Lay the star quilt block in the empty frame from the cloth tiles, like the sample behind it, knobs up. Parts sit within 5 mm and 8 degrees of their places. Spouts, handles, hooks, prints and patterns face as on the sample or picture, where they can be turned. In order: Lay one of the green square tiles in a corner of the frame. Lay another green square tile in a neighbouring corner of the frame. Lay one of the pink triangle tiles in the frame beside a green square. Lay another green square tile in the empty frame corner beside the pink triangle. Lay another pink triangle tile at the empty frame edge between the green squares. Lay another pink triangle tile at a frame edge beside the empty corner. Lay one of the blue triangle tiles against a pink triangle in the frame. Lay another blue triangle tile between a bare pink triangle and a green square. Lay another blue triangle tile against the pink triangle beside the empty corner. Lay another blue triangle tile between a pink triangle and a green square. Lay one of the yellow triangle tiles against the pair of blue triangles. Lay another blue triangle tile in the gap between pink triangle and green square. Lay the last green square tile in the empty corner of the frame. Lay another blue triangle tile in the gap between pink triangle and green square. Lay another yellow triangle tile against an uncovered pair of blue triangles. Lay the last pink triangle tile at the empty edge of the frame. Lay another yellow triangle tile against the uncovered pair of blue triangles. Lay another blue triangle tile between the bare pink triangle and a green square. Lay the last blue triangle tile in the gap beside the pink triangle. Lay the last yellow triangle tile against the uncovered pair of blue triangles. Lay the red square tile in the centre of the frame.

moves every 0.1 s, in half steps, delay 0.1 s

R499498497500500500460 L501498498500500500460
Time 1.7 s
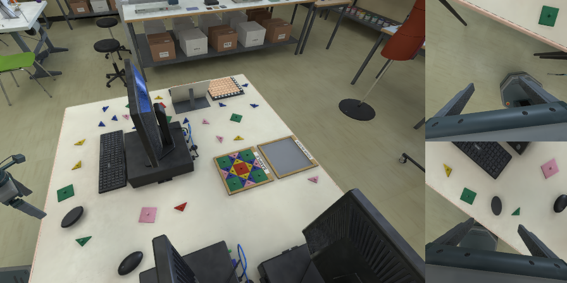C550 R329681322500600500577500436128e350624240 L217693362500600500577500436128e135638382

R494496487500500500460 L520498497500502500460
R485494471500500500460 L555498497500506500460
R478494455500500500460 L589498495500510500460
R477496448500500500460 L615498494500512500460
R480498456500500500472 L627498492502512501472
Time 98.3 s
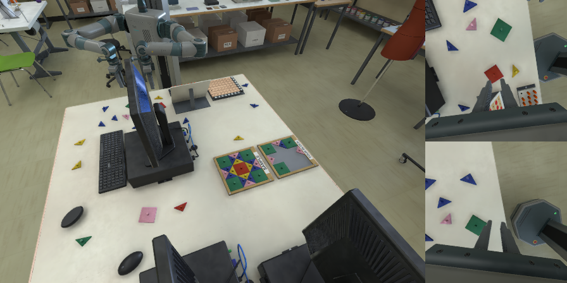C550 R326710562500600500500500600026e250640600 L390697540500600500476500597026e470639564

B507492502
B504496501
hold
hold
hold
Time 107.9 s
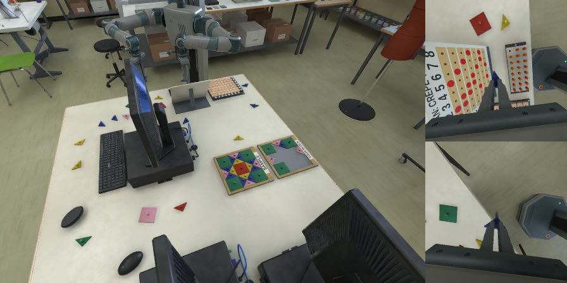C550 R365709596500600500542500591011e307640658 L452697569500600499467500594010e535639584

B449554485
B448555485
B448555484
B448555484
B448555484
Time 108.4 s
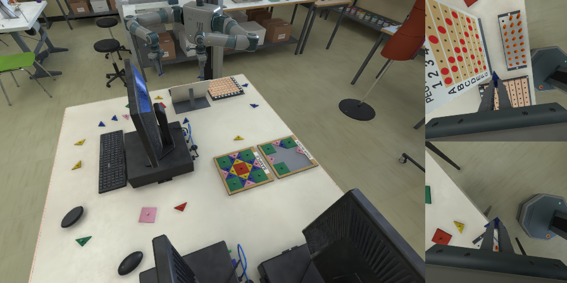C550 R396709612500600500547500588011e343640678 L482697580500600499473500596010e566639590

B448555485
B448555485
B449554485
B450553484
B451552485
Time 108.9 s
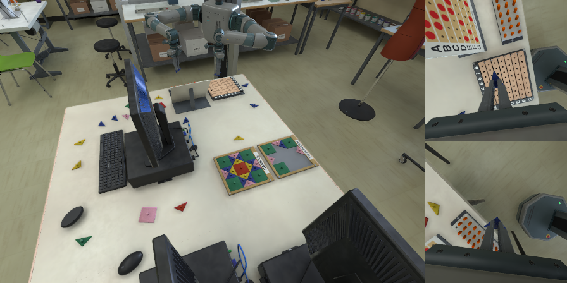C550 R429709626500600500552500586011e379640695 L512697589500600499478500598010e596639595

B452550486
B454548486
B456547487
B458545487
B460542488
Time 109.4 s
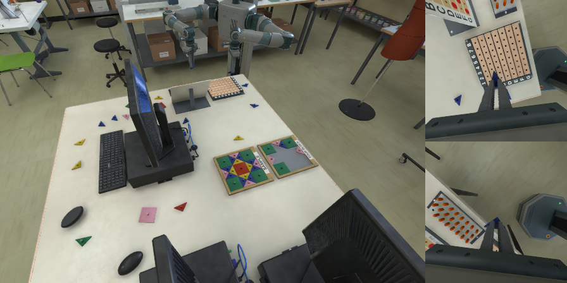C550 R458709637500600500556500583011e411640708 L539697596500600499483501599010e624639597

B462540489
L499498504 B464537490
B467534490
B470532491
B472529491
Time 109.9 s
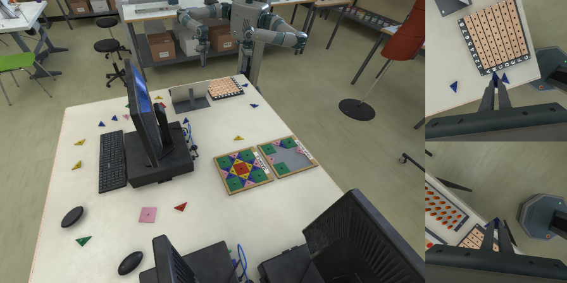C550 R480709644500600500559500581011e437640717 L560697601500600499487501599010e645639598

B475526492
B478522494
B482519495
B485515496
B489512496
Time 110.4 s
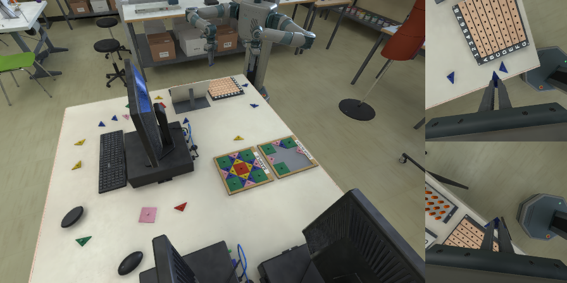C550 R494709648500600500561500579011e452640722 L572697603500600499489500599010e657639598

B492508497
B495505498
hold
B501503500
B502507499
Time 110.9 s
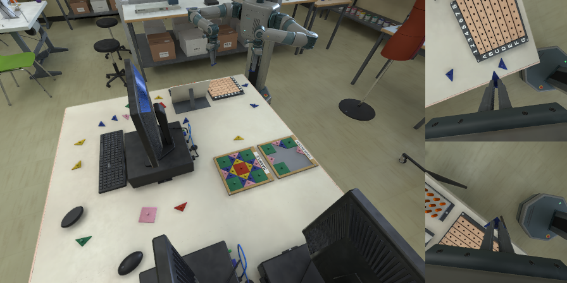C550 R496709649500600500562500579011e455640723 L575697603500600499490501599010e659639598

B503512498
B505517497
B506521496
B507525495
B508529494
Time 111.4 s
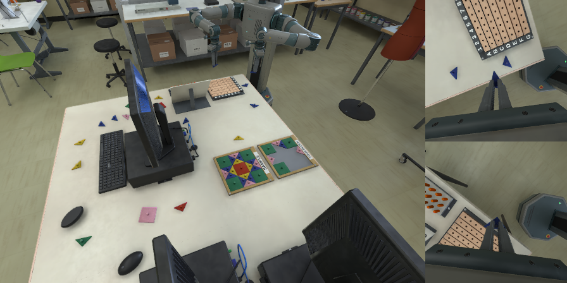C550 R501709642500600500562500578011e460640717 L579697595500600499491501600010e663639589

B510533494
B511537493
B512541492
B513545491
B515548491
